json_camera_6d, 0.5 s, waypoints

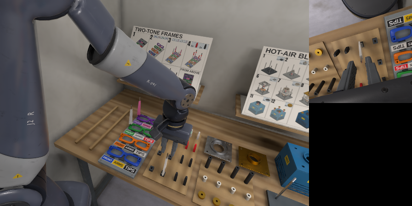R 47 160 542, -7 83 56, -92 -27 29, 22. Camera 568, 8 -83 -55
{"arm": {"position": [0.047, 0.160, 0.542], "rotation": [-0.395, 0.491, -0.777, -0.916, -0.275, 0.292], "gripper": 0.022}}

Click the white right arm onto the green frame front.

{"arm": {"position": [0.042, 0.205, 0.574], "rotation": [-0.402, 0.481, -0.779, -0.912, -0.281, 0.297], "gripper": 0.022}}
